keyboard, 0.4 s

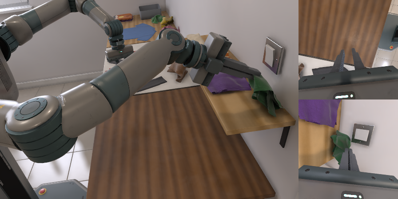R 250 350 590, 89 44 9, 44 -90 4, 3. L -183 596 1066, 8 98 -16, -90 0 -43, 28. Base. Camera 1528, -6 56 82, 99 11 0

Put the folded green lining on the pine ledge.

R> a23 f17 s2 l1
